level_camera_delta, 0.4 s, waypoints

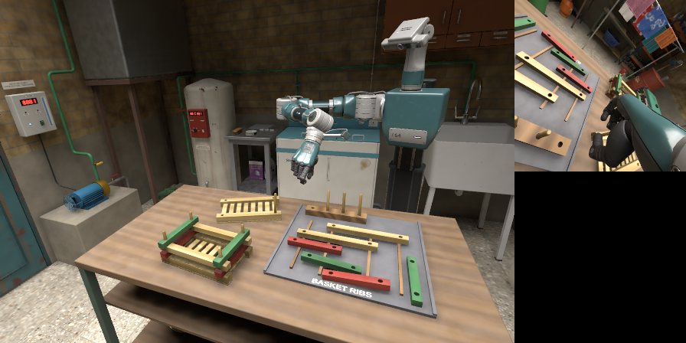R 147 414 896, -11 99 7, -51 1 -86, 13, tips 17 27 107, 17 67 107, 6 43 74, -10 41 66, -22 39 59. Base. Camera 1427, -2 38 93, 100 6 0

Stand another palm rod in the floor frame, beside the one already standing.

R553506496522484544501t500500500i499499500m500500500r500500500l500500500
